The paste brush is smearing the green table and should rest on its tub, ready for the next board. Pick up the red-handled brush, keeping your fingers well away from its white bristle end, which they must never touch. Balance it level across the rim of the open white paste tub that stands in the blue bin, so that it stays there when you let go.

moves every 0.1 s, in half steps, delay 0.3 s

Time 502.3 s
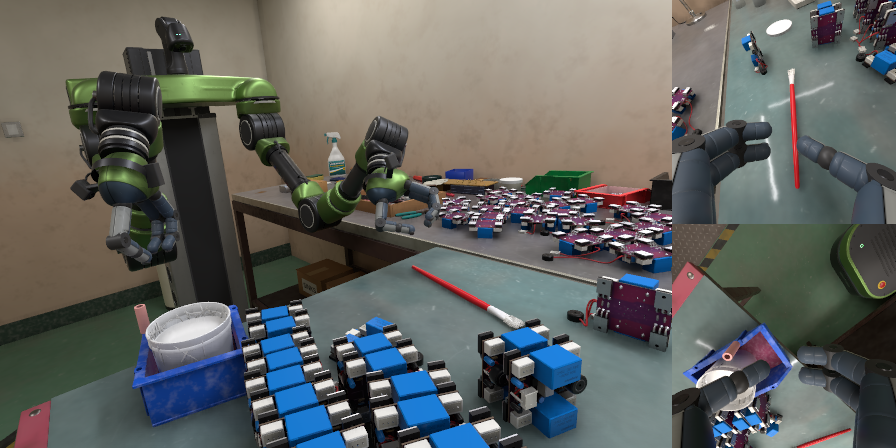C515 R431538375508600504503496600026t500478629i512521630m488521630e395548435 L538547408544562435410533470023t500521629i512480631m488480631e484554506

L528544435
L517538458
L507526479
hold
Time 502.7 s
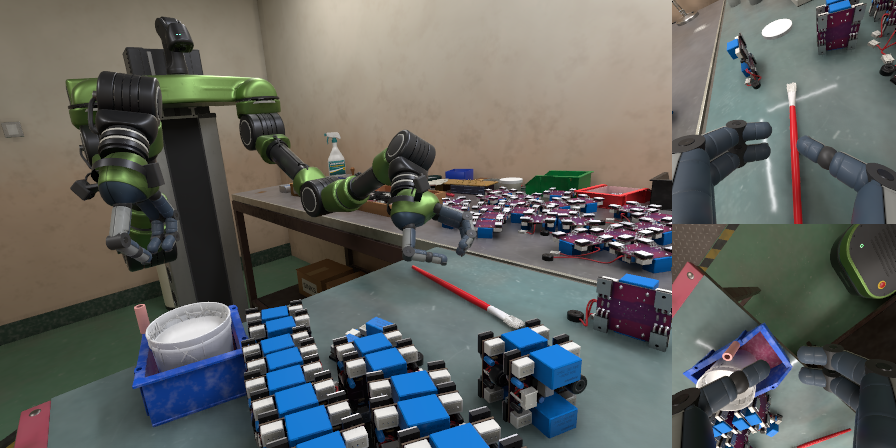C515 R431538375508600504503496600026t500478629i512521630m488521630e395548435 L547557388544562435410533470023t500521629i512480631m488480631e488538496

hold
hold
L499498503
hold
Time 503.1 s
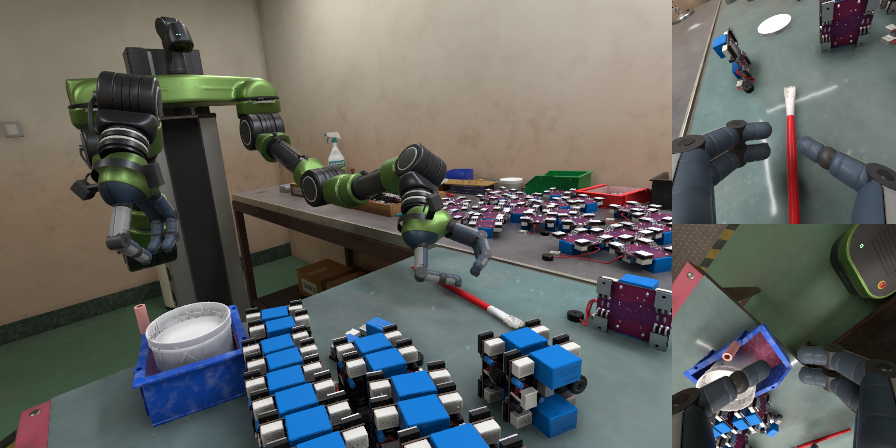C515 R431538375508600504503496600026t500478629i512521630m488521630e395548435 L549561384545562435411533470023t500521629i512480631m488480631e489535495

hold
hold
L499498503
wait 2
L499500503
L498506501
L496510502
L496512502
L496512502
L496512502
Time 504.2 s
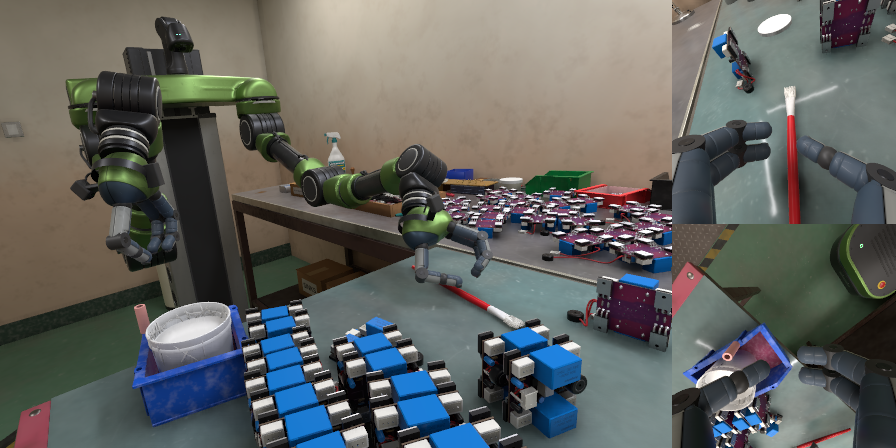C515 R431538375508600504503496600026t500478629i512521630m488521630e395548435 L549562384545562435411533470023t500521629i512480631m488480631e489535495

L496512502
L497512504
L499512503
L499510503
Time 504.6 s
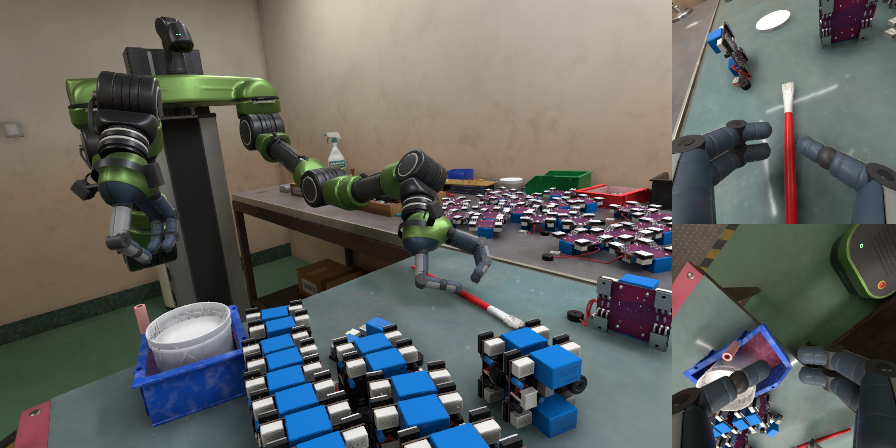C515 R431538375508600504503496600026t500478629i512521630m488521630e395548435 L549564384545562435411533470023t500521629i512480631m488480631e489535495

L499510503
L499508503
L499508503
L499506503
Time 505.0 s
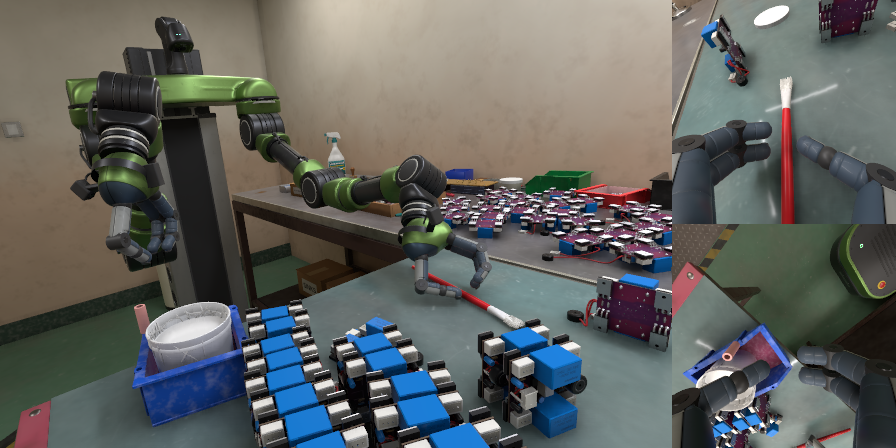C515 R431538375508600504503496600026t500478629i512521630m488521630e395548435 L549567384545562435411533470023t500521629i512480631m488480631e489536495

L497506504
L497508504
L499498503
hold
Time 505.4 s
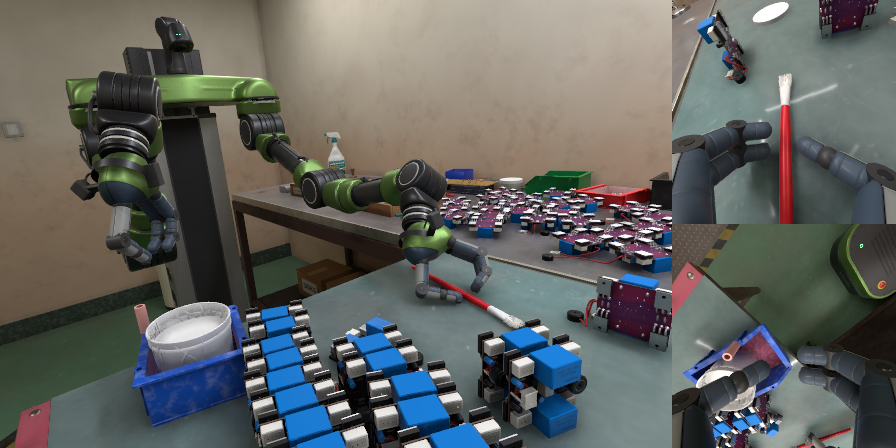C515 R431538375508600504503496600026t500478629i512521630m488521630e395548435 L549568384545562435411533470023t500521629i512480631m488480631e489536495

hold
hold
hold
Lt500501501
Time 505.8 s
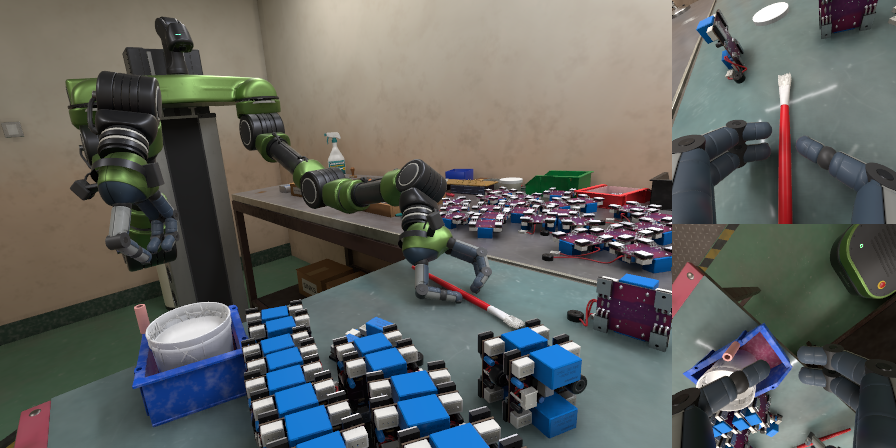C515 R431538375508600504503496600026t500478629i512521630m488521630e395548435 L549568384545562435411533470023t500520629i512480631m488480631e489536495

Lt500499501i500502500m500502500
L496498502t500495501i500505500m500505500
Lt500495500i500505500m500505500
Lt500494500i500505500m500505500
Lt500494500i500505500m500505500
Lt500494500i500505500m500505500
Lt500494500i500505500m500505500
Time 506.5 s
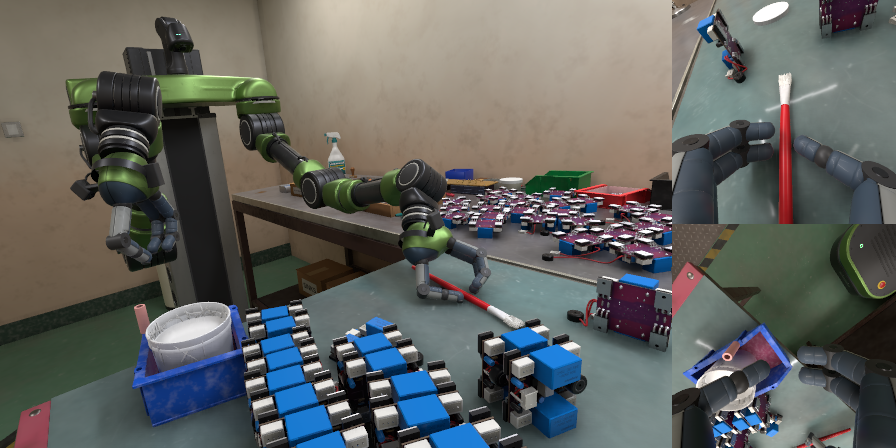C515 R431538375508600504503496600026t500478629i512521630m488521630e395548435 L549569384545562435411533470016t500517630i512484631m488484631e489536495

L499498503t500494500i500506500m500506500
L499500503t500500499i500506499m500500499
L499502503t500498499i500501500m500502499
L499506503t500496497i500501498m500505497
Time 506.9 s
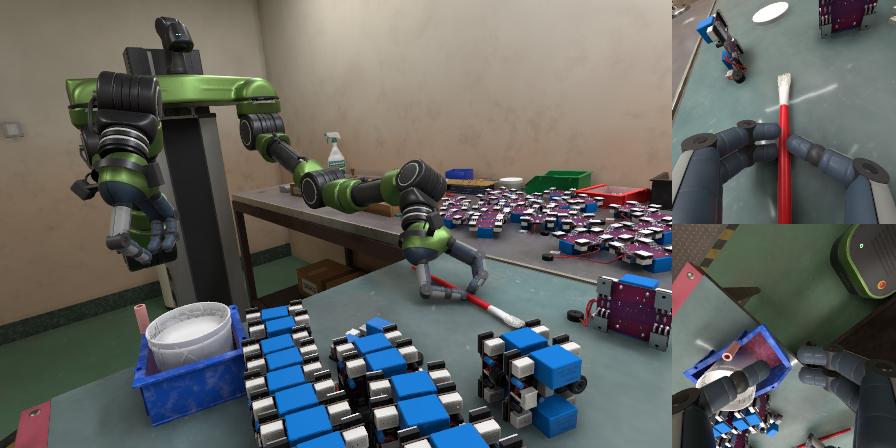C515 R431538375508600504503496600026t500478629i512521630m488521630e395548435 L549568384545562435411533470003t500510630i512490631m488489632e489536495

L499506503t500492495i500502497m500507496
L499508503t500492495i500504497m500509495
hold
hold
